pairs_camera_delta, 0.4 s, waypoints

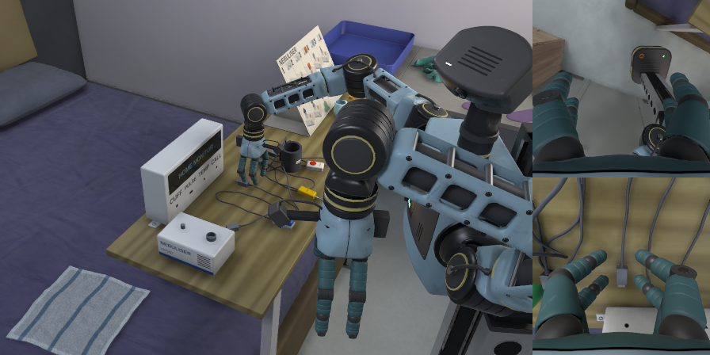R -38 -7 1529, -1 82 57, -41 52 -75, 32, tips 19 -24 131, 19 24 131, -19 24 131, -19 -25 131. L 89 139 664, -4 81 58, 6 -58 81, 112, tips 19 66 131, 19 -66 131, -19 -66 131, -19 66 131. Base. Camera 932, 4 -81 -58

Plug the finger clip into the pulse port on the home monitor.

R: position x=-3 y=+26 z=+17 rotation rx=+0.0 ry=+1.3 rz=+1.6 grip=+1 thumb thumb_x=+0 thumb_y=+0 thumb_z=+0 index index_x=+0 index_y=+0 index_z=+0 middle middle_x=+0 middle_y=+0 middle_z=+0 ring ring_x=+0 ring_y=+1 ring_z=-1 | L: position x=+0 y=+0 z=+0 rotation rx=+0.0 ry=+0.0 rz=+0.0 | base forward=+0 left=+0 turn_left=+0.0
